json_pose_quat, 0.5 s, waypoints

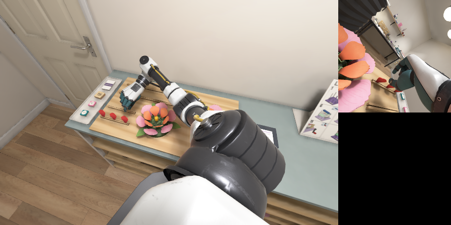R 479 -301 122, 23 51 -83, -22 86 46, 7, tips 16 31 124, 15 63 125, 6 43 74, -10 41 66, -21 39 59. Base. Head -53 53. Camera 37 -65 691, 36 -48 -80, -80 -60 0
{"arm": {"position": [0.479, -0.301, 0.122], "rotation": [0.141, -0.076, 0.954, 0.254], "gripper": 0.007, "thumb": [0.016, 0.031, 0.124], "index": [0.015, 0.063, 0.125], "middle": [0.006, 0.043, 0.074], "ring": [-0.010, 0.041, 0.066], "little": [-0.021, 0.039, 0.059]}, "base": [0.000, 0.000, 0.000], "head": [-0.926, 0.919]}

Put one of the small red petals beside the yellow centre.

{"arm": {"position": [0.490, -0.277, 0.070], "rotation": [0.101, -0.055, 0.953, 0.282], "thumb": [0.016, 0.032, 0.124], "middle": [0.006, 0.043, 0.073], "ring": [-0.010, 0.040, 0.065]}}
